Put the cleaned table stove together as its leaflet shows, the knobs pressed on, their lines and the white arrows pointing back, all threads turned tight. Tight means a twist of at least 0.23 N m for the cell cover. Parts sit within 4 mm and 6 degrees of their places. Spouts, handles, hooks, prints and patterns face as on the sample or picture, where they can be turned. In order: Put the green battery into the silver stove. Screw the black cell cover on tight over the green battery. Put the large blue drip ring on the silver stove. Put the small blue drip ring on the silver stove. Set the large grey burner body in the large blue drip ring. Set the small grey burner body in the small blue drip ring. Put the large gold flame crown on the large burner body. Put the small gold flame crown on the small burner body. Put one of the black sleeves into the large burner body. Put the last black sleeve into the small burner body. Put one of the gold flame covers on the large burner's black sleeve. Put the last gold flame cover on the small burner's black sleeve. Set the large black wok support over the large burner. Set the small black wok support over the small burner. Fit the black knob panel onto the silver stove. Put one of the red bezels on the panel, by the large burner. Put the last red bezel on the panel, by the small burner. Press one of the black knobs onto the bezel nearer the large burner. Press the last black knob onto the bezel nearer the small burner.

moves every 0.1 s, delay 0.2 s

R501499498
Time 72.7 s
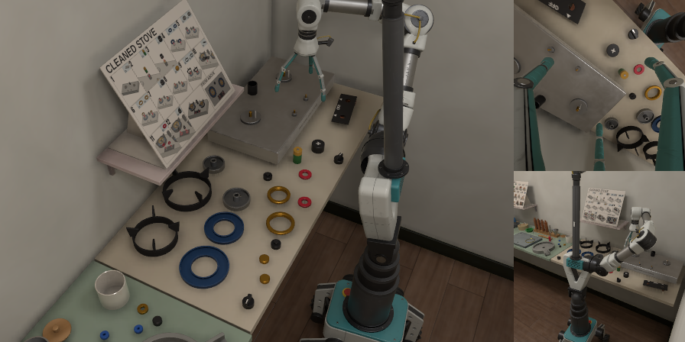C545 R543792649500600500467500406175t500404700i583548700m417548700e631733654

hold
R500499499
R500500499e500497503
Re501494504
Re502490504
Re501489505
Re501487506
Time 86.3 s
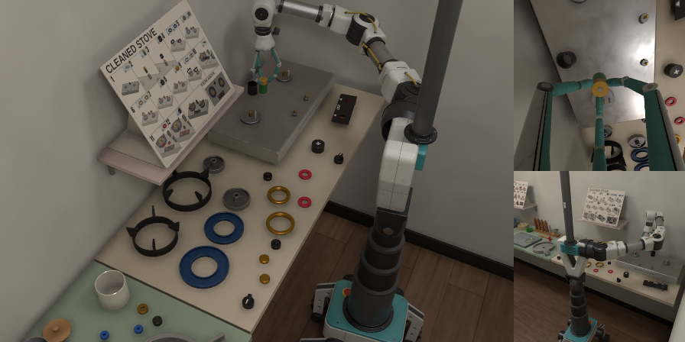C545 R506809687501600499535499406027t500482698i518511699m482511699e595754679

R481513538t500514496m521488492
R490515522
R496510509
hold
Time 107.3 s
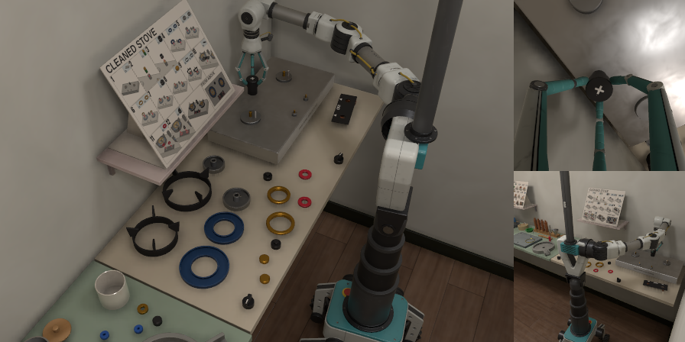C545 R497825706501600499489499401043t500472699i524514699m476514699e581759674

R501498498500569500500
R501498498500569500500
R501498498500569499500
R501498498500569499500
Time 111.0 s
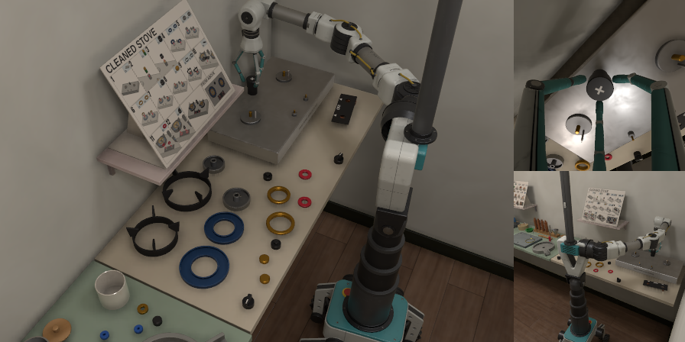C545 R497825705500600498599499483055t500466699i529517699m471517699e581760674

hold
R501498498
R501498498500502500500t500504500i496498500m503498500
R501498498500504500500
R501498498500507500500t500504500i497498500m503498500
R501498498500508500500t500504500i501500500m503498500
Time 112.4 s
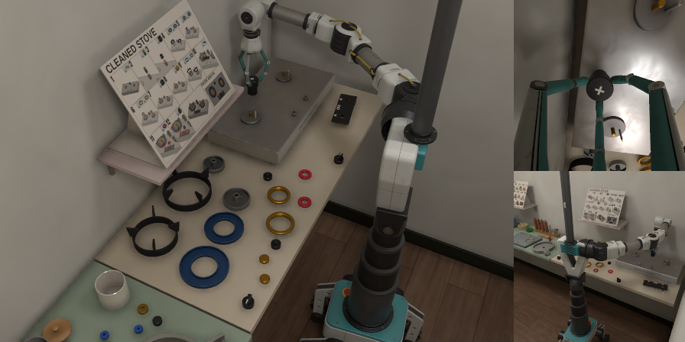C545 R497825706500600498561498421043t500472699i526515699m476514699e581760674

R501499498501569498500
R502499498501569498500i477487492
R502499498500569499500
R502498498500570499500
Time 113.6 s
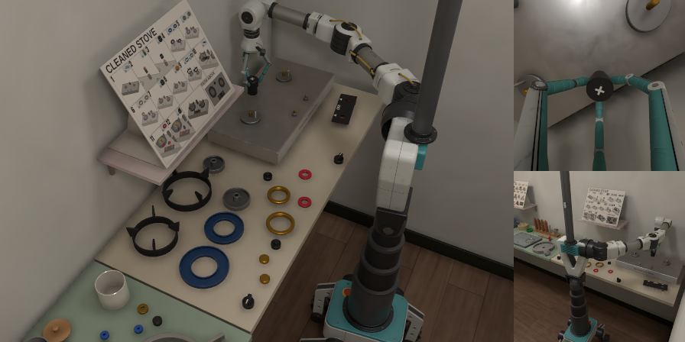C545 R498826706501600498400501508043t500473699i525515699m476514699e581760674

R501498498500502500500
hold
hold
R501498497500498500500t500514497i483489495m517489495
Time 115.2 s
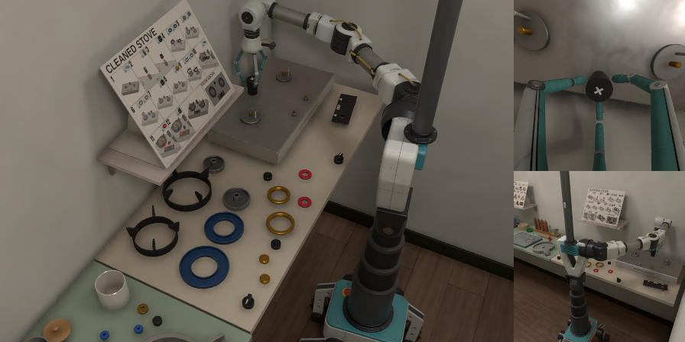C545 R498825706500600498435498424053t500467699i529516699m472517699e581760674

R501499498500429502500t500499500
R502498498500430502500
R501498499500430502500
R501498499500430502500
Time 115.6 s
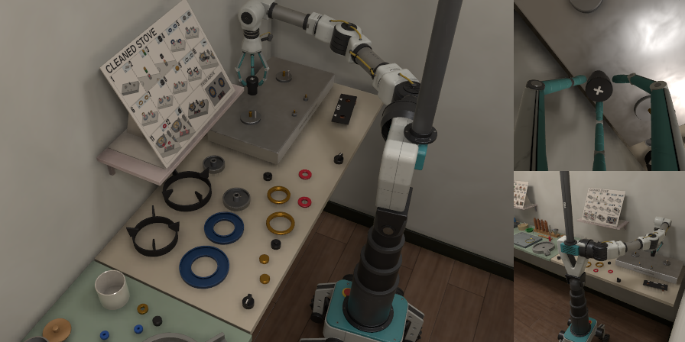C545 R498826706501600498509498400054t500466699i529517699m471517699e581760674

R501498499500430502500
R501499498500429502500
R501499498500433501500e498498498
R501499498500451501500
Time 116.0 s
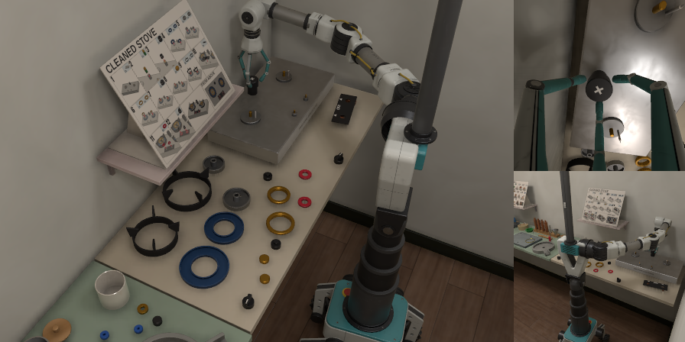C545 R498826706500600498577499436055t500466699i529517699m471517699e581760675

hold
hold
hold
R501498498500499500500
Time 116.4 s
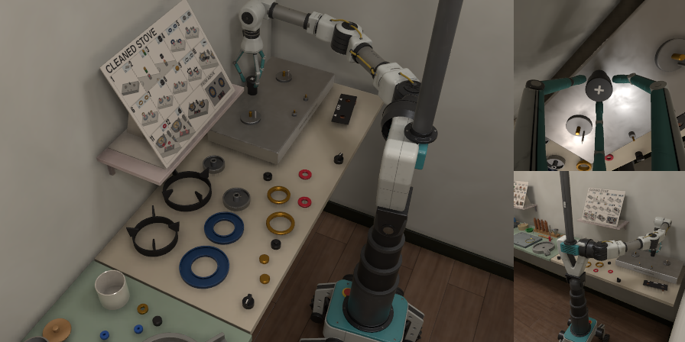C545 R498826706500600498598499482055t500466699i529517699m471517699e581759675

hold
hold
R501498498500503500500t500504500i496497500m504498500
R501498499500506500500
R501498499500508500500t500504500i496497500m504498500
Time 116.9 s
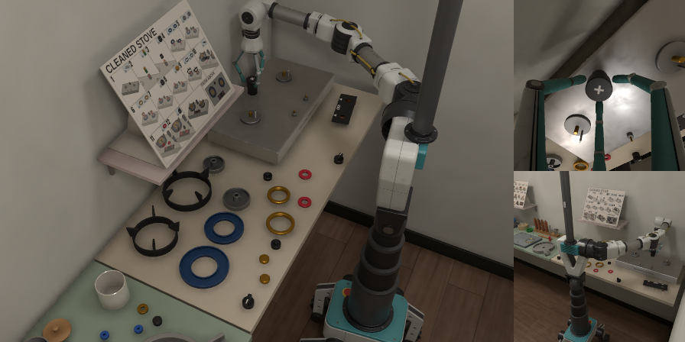C545 R498826706500600498599499484054t500466699i529517699m471517699e581759674

R501498498500511500500t500499500i496498500m504498500
R501499498500527500500t500499500i499500500m500499500
R501499498500546499500t500507499i491495498m508494498
R501499498500560499500t500516496i481489494m518489494
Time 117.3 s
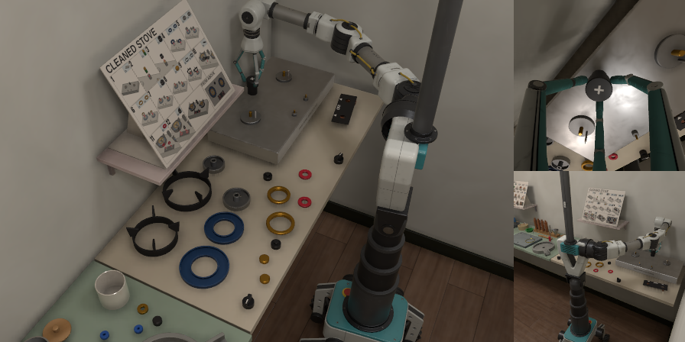C545 R498826706500600498597499474047t500468699i525514700m475515700e581759674

R501499498500566498500t500520495i475486491m525486491
R501498497501568498500
R501498497501569498500m524485491
R500498497500569498500m524485492
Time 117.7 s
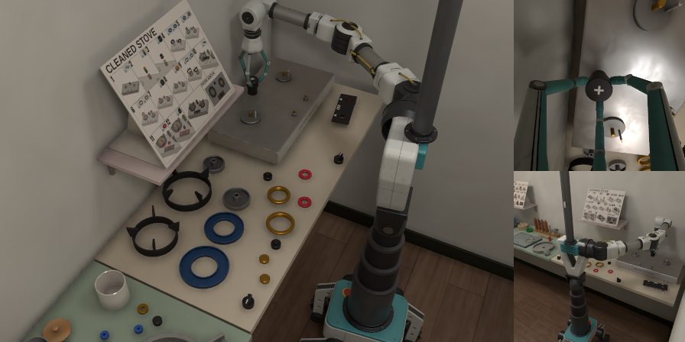C545 R498826706500600497561498421043t500471699i524513699m476515699e581760675

R501498498500570499500m523485492
R500498498500570498500
R500498498500569498500
R500498498500569498500
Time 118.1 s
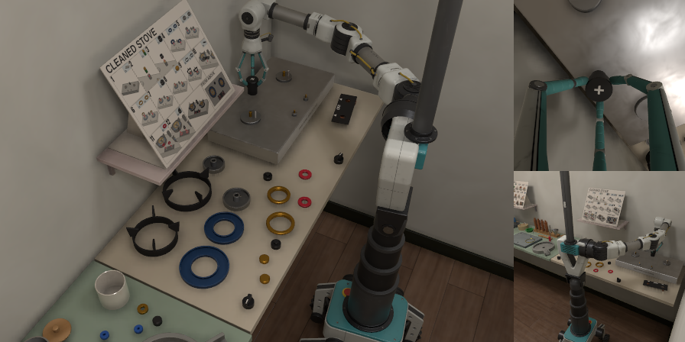C545 R497826706500600498488498401043t500471699i524513699m476515699e581760675

R500498498500569498500
R501498498500570498500i475488491
R501498498500570498500
R501498498500569498500e498498498
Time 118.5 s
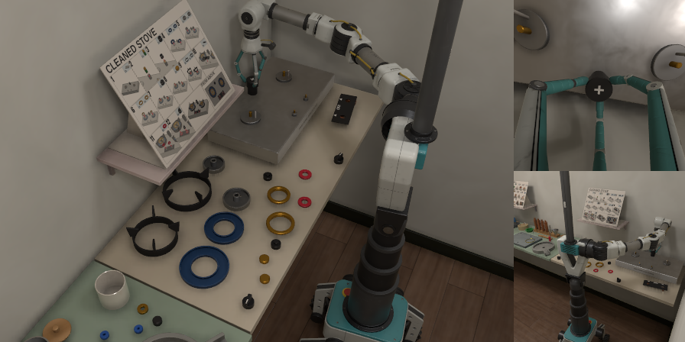C545 R497826706501600498422499437043t500471699i524513699m476515699e581760674

R501498498500566498500
R501498498500548499500
hold
R501498498500511500500
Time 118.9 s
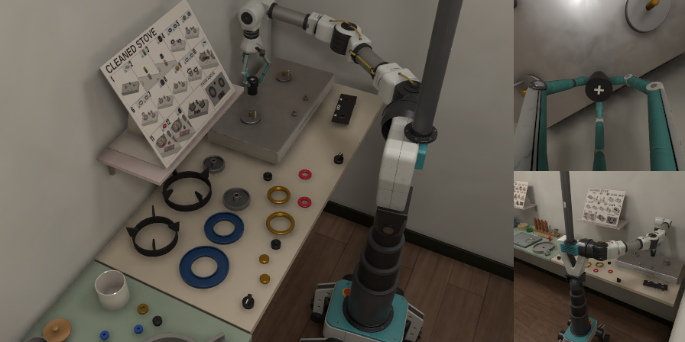C545 R497826706501600498400501508043t500471699i523514699m476515699e581760674

hold
hold
hold
hold
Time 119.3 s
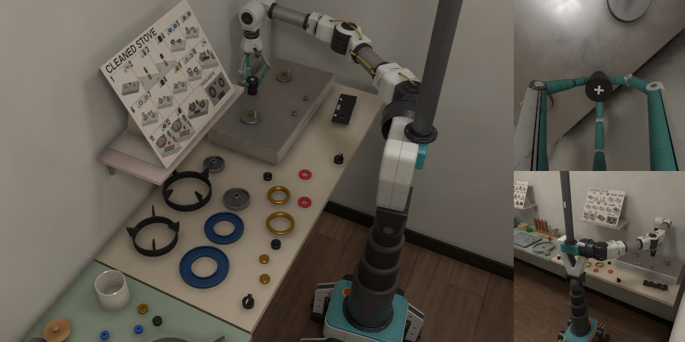C545 R497826706500600498403501523043t500471699i523514699m476515699e581760674

R501498498500498500500t500509498i487494497m512492497
R501498498500497500500t500501500i500500501m500500501
R501498498500496500500t500499500i501500500m499501500
R501498498500492500500t500499500i501500500m499501500
R501499498500475500500t500498499i501501499m499501499
R501498498500455501500t500498500i502501500m498501500
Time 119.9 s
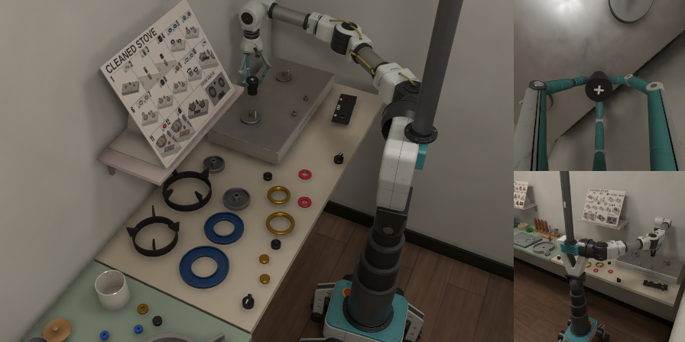C545 R497826706500600498402501521046t500470699i525515700m474515699e581760674

R501498498500440501500t500498500i502501500
R501498498500433501500i503502500
R501499498500431501500m499501500
R501499498500430501500t500500501i502501500
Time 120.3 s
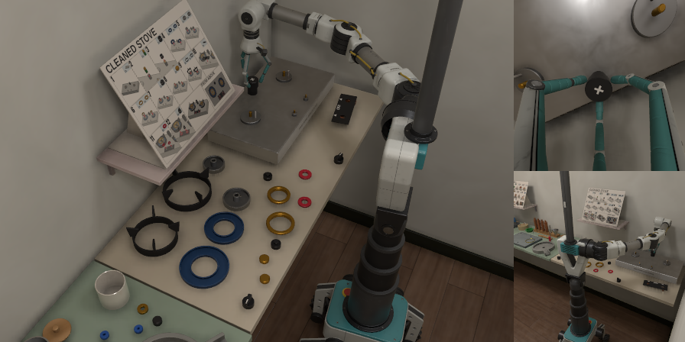C545 R497826705500600498402500481051t500467699i527516700m472516699e581760674

R501499499500430502500m499500501
R501498499500430502500m499500500
R501498499500430502500t500499500m499500500
R501498498500429501500
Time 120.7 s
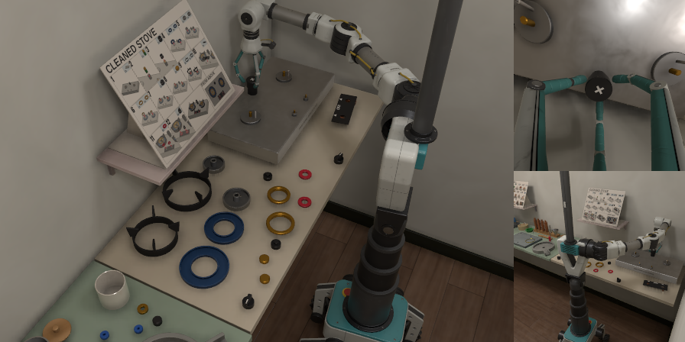C545 R497826705501600498443499418054t500467700i529517700m471517699e581760674

R501498498500429501500
R501498498500429501500
R501498498500430502500
R501498498500430502500
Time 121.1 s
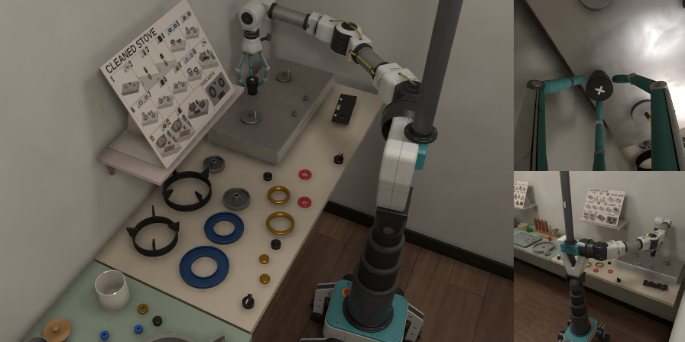C545 R497826706500600498519498402055t500466700i529517700m471517699e581760674

R501499498500430502500
R501499498500433502500
R501499498500451501500
hold
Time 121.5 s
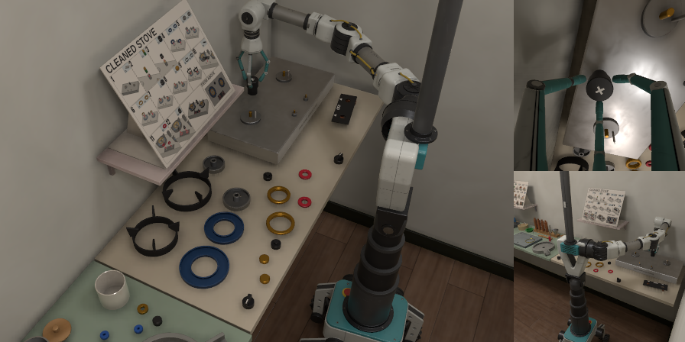C545 R497826706500600498583499444055t500466700i529517700m471517699e581760674

R501498498500489500500
hold
hold
hold
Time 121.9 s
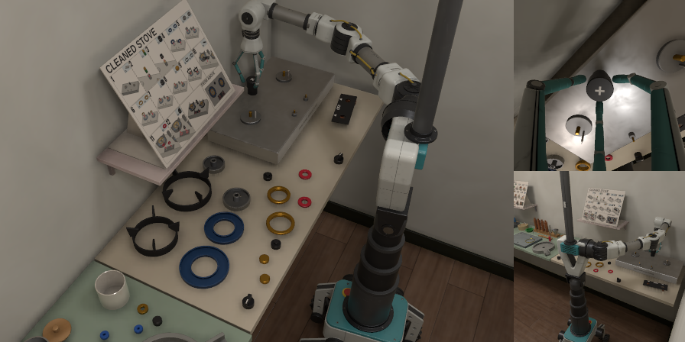C545 R497826705500600498599500483055t500466700i529517700m471517699e581760674

hold
Rt500505500i496497500m504498500
hold
Rt500505500i496497500m504497500
Rt500505500i500500499m504497500
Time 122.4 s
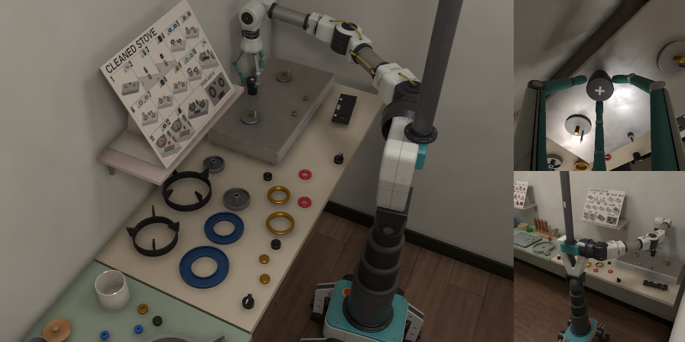C545 R497826705500600498599500484050t500469700i527516700m473516699e581760674

Rt500501500
Rt500506498i491495498m507496498
Rt500516495i477487494m519489494
Rt500526492i466480488m531482488
Rt500528491i464479486m534480486
R501498498i465479486
R501498498500511500500i466480486
R501498498500531499500
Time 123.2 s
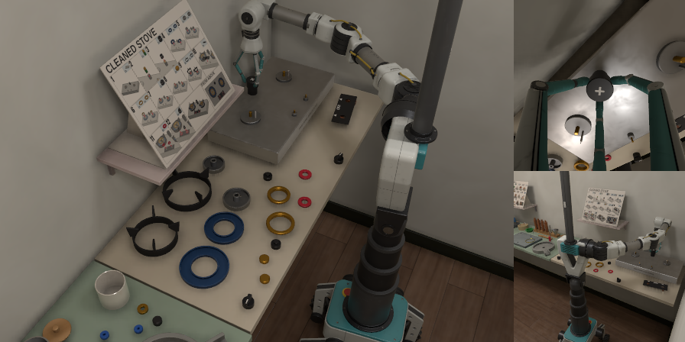C545 R497826706500600498599499484043t500473699i525514699m476514699e581760674

R501498498500549499500
R501498499500560499500
R501498499501564499500
R501498499501566498500
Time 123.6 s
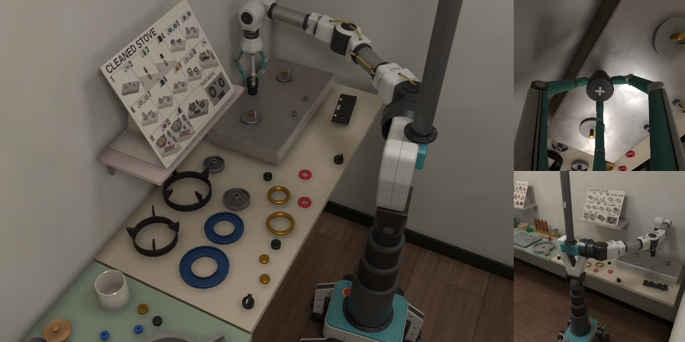C545 R497826706500600498587499451043t500473699i525514699m477515699e581760674

R501498499500566498500
R501498499500566498500e494498498
R501498498500561499500
R501498498500551499500
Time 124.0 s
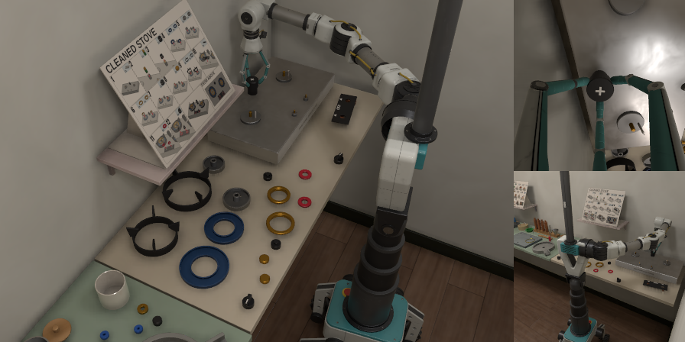C545 R497826706500600498532498405042t500473698i525515699m477515699e580760674

R501498498500542499500t500526492i465480486m533478486
R501498498500536499500
R501498498500534499500
R502498498500534499500i463484486m530476486
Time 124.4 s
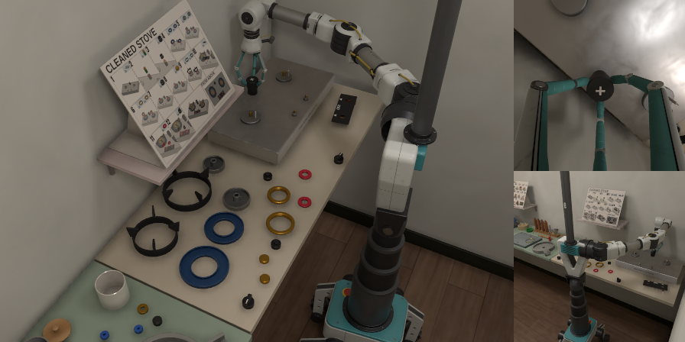C545 R497826706500600498476498403042t500473698i526513699m478516699e581760674

R502498498500534499500
R503498498500534499500i460488486m527473487
R503498497500528499500i458490486m526473487
R503498497500519499500i456492485m524471487
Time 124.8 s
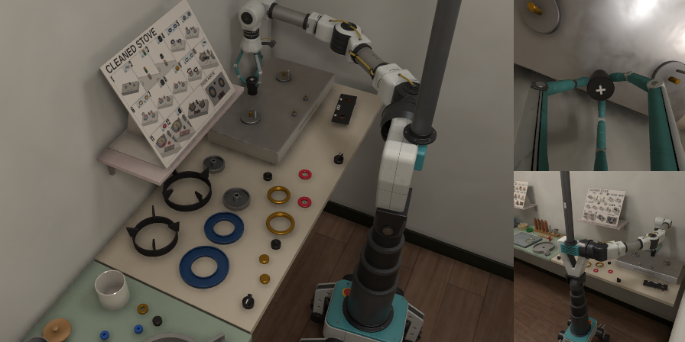C545 R497826706500600498442498418042t500473698i529510699m481517698e581760674

Ri455494485m523470487
Ri454495485m522468487
hold
Ri453497485m521467487
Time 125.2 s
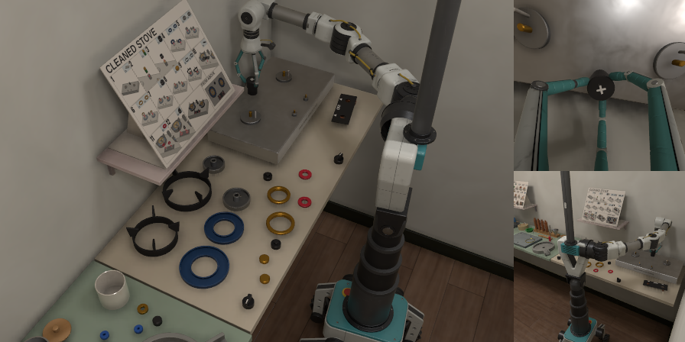C545 R497826707500600498428499431042t500474698i530509699m482518698e581760674

Rt501519494i465491489m521480491
Rt500507499i488499498m506491498
Rt500499500i500501500m499500500
Rt500499500i500501500
Rt500498500i501501500m498500500
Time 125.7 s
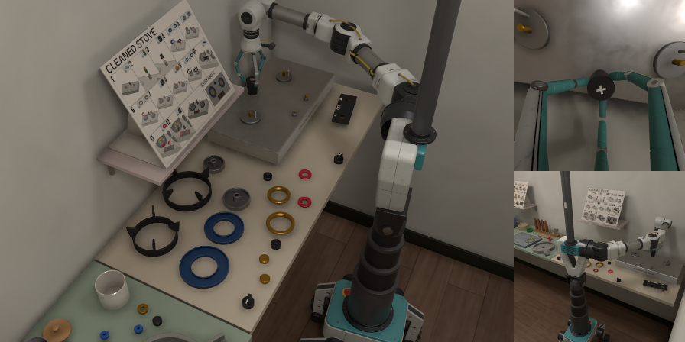C545 R497826707500600498428499431044t500473698i531509699m482519698e581760674

Rt500498500i502502500m498499500
Rt500495500i503504500m493501500
Rt500494500i500505500m491499500
Ri498505500m492498501
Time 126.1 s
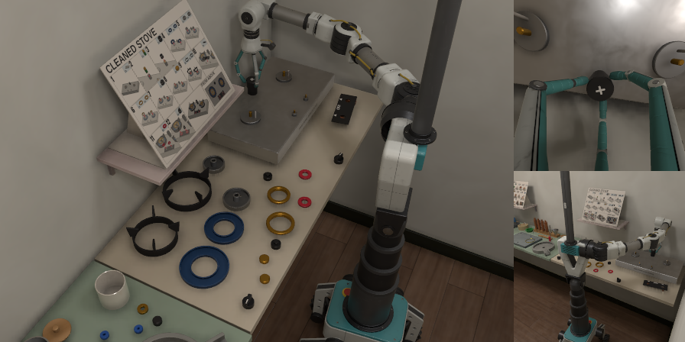C545 R497826706500600498427499432049t500470699i532510700m479521699e581760674

Rt500499501i498504500m496498501
R501498498t500500501
R501494498i499501500m500499500
R501490498
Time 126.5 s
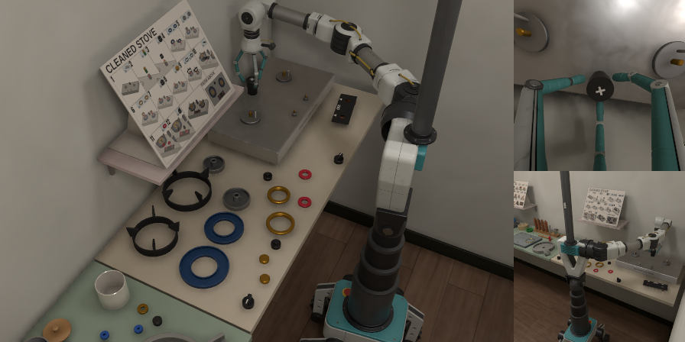C545 R497826706500600498426499432059t500464699i532516700m469519699e581760674

R501486498
R501484498
R501487498
hold
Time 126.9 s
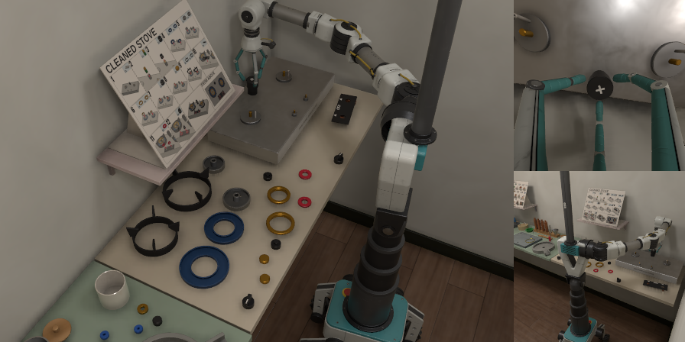C545 R497824706500600498426499432058t500465700i531517700m469518700e581759674

hold
hold
hold
hold
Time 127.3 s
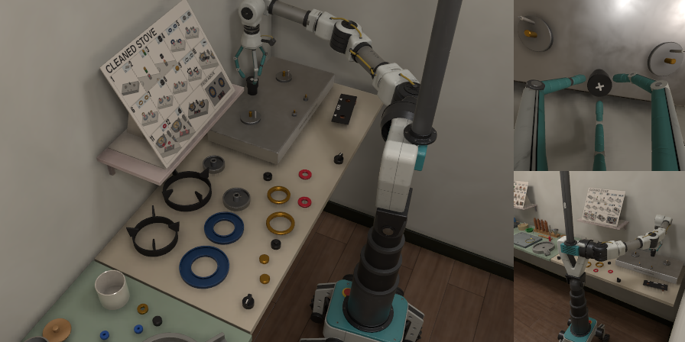C545 R497821706500600498426499432058t500465700i531517700m469518700e580758674

hold
R501499499
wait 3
R501490498t500497500i502502500m498501500
R503481496500499500500t500492500i507505500m493504500
R514475487500495500500t500487500i511507500m489506500
R528476475500491500500t500484500i514508500m486508500
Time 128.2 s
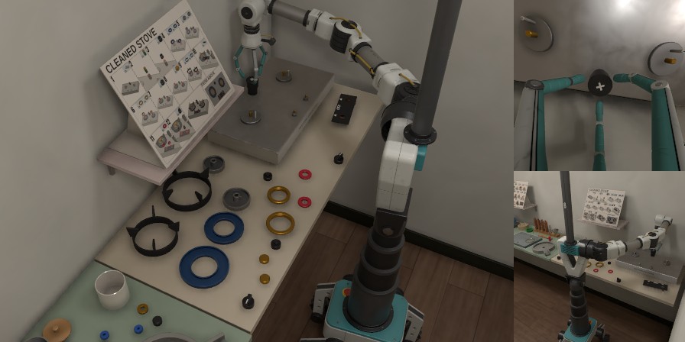C545 R497820706501600498426499432061t500463700i532518700m468519700e580758674

R542484464501487500500t500484500i515508500m485508500
R550494457501484501500t500484500i515508500m485508500
R554502454500483500500t500484500i515508500m485508500
R555506452500482500500t500484500i514509500m486509500
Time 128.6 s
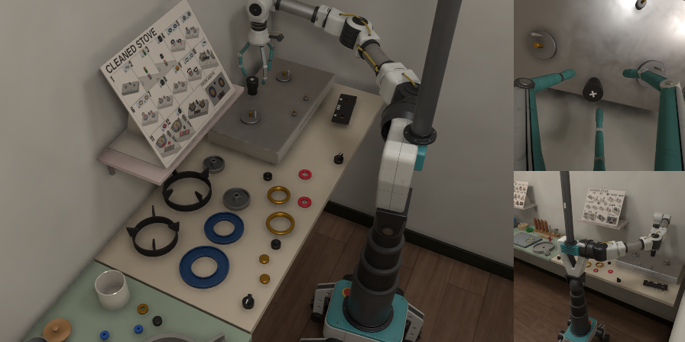C545 R506814699500600499434499425103t500442700i550529700m450529700e589756677

R555508452500482500500t500484500i514509500m486509500
R555508452500482500500t500484500i514508500m486508500e555505504
R554509452499481499500t500486499i513507499m487507499e552502502
R551508454499482499500e548502499
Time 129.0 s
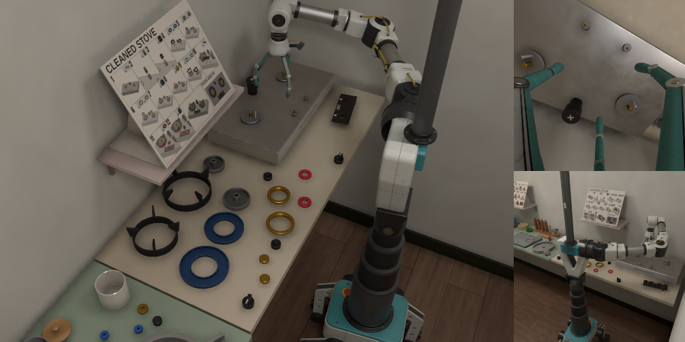C545 R524816685499600500450500414148t500419700i570541700m430541700e610759682

R542507461499484499500m497502500
R532505471500488499500t500499500
R520503482
hold
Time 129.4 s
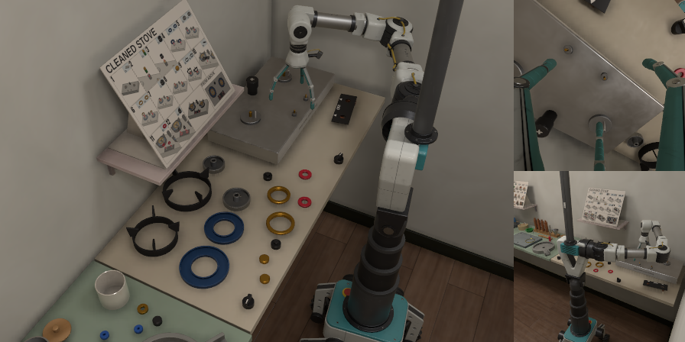C545 R539819671500600500467500405171t500408699i580546699m420546699e625760682

R504499495499499500500
hold
hold
hold
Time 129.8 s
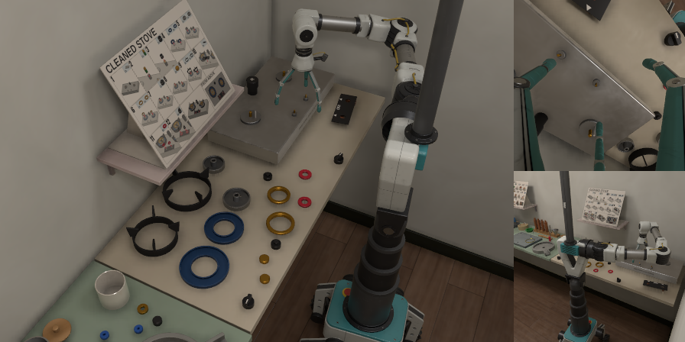C545 R543820668500600500472500404171t500408699i580546699m420546700e629760682

B500501500
B500506500
B501512500
B501519500
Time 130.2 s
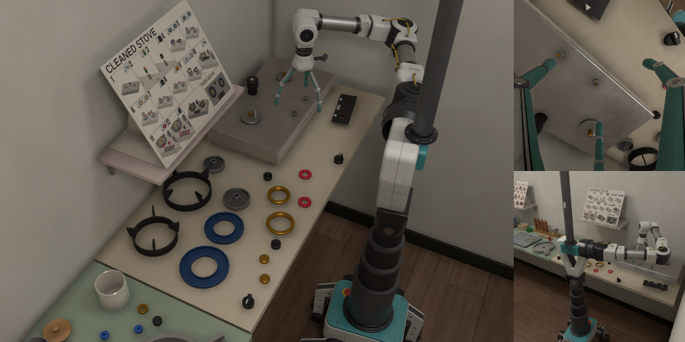C545 R543820668500600500472500404171t500408699i580546699m420546700e630760682

B502525500
B502532501
B502537501
B502542500
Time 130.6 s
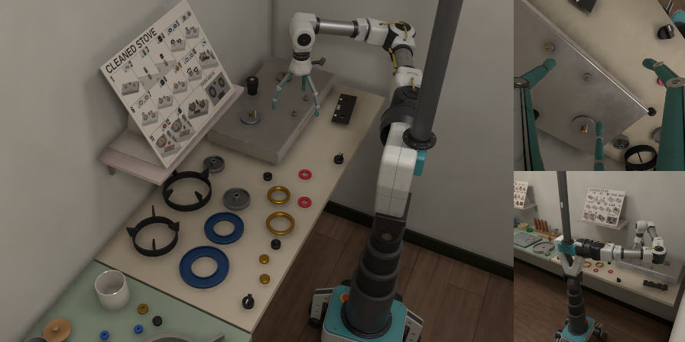C545 R539820660500600500472500404171t500408699i580546699m420546700e626760675

B503547500
B503551501
R500499499 B504555501
B504560500
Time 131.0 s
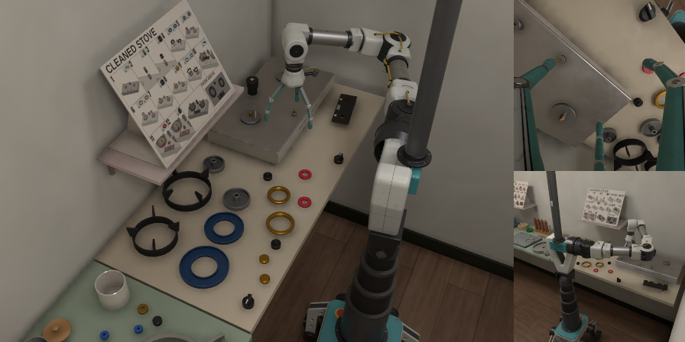C545 R532820641500600500472500404171t500408699i580546699m420546700e619760658

B504564500
B503566501
B504568501
B504571501
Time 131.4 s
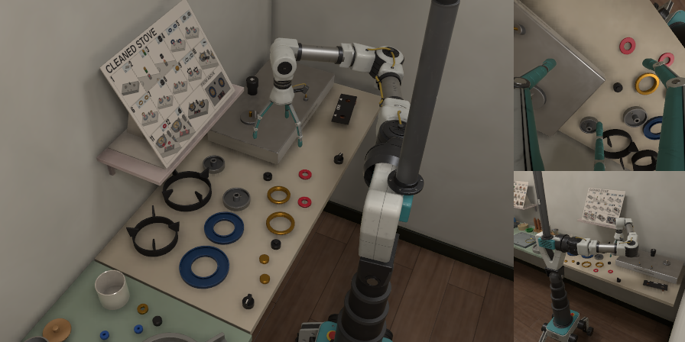C545 R521820617500600500472500404171t500408699i580546699m420546700e608760634

B505572501
B504573501
B504573500
B504572500
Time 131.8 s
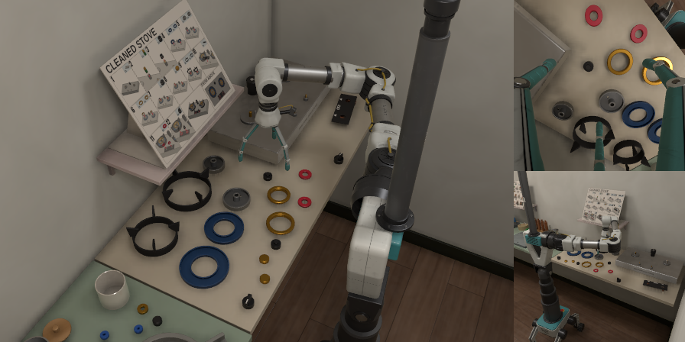C545 R509820588500600500472500404171t500408699i580546699m420546700e596760606

B505571501
B504570501
B504568501
B504565501
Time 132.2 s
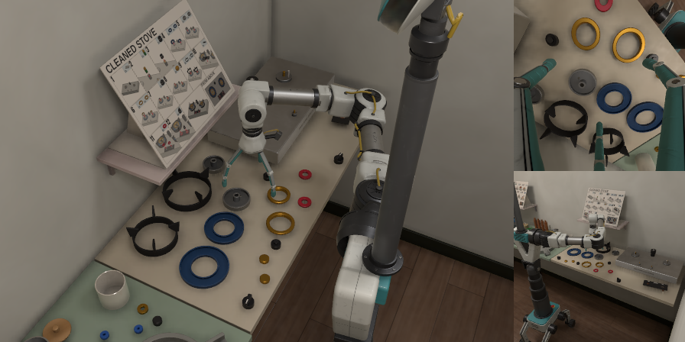C545 R496820559500600500472500404171t500408699i580546699m420546700e584760577

B504562501
B503559500
B503555500
B503550501
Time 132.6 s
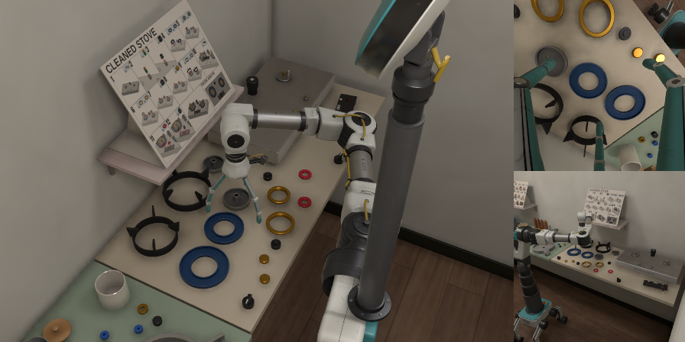C545 R485820532500600500473500404171t500408699i580546699m420546700e573760550

B503545501
B503540500
B502535500
B502529500
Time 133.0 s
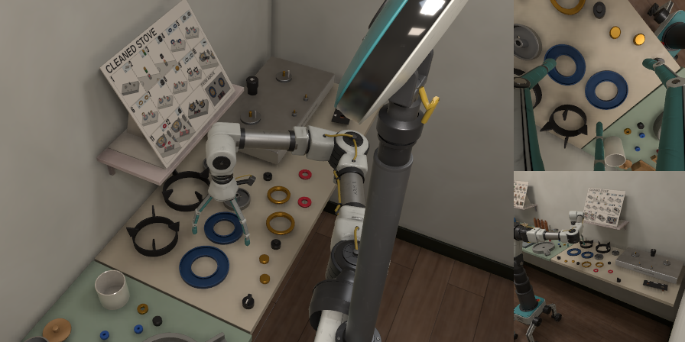C545 R477820512500600500473500404171t500408699i580546699m420546700e565760529

B501523500
B501516500
B501510501
hold
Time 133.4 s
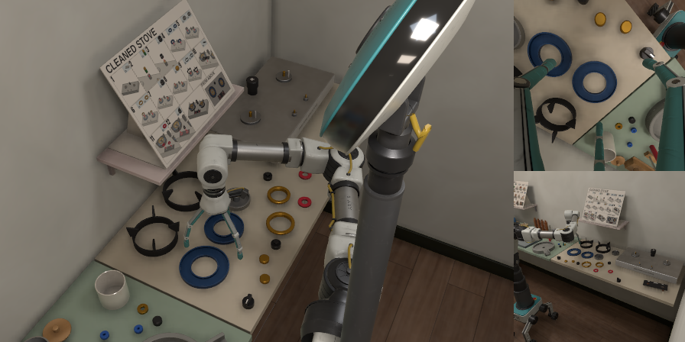C545 R472820501500600500473500404171t500408699i580546699m420546700e560760517

hold
hold
hold
hold
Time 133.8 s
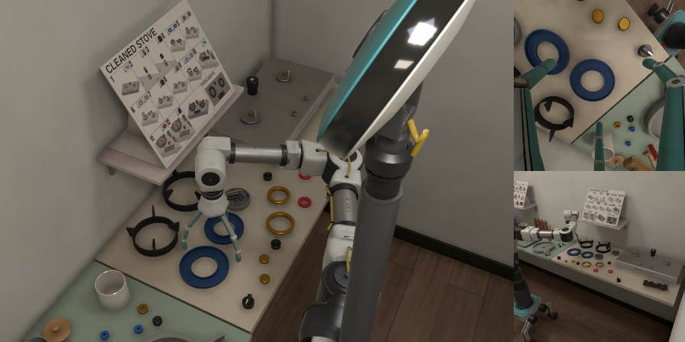C545 R472820500500600500473500404171t500408699i580546699m420546700e559760515

hold
R496506498500497500500
R491515500500493500500
R482531503500488500500
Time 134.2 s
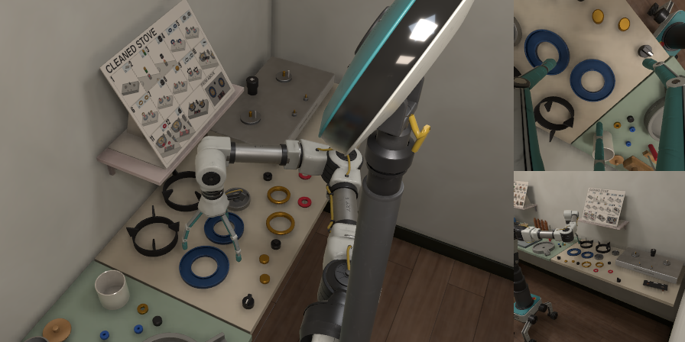C545 R471820500500600500473500404171t500408699i580546699m420546700e558760515

R474543504501484500500
R473553504501482500500
R475556504501483500500
R483550502501487501500
